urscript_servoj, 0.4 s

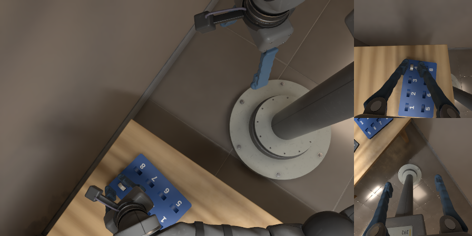R joints 110 41 -80 119 -111 128 -143, 391 -141 304, 0 0 -100, 0 -100 0, 124. L joints 76 3 -66 35 -120 83 -69, 750 -13 71, 17 -46 -87, -94 -35 0, 26. Camera 604 33 890, -7 -17 -98, -92 40 0
servoj([1.9120, 0.7105, -1.3953, 2.0739, -1.9377, 2.2295, -2.5016]) # right
rq_move(0) # right
servoj([1.3334, 0.0600, -1.1442, 0.6095, -2.1004, 1.4448, -1.1961]) # left
rq_move(202) # left

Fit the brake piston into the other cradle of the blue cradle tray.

servoj([1.3210, 0.0690, -1.1383, 0.6301, -2.1039, 1.4253, -1.1678]) # left
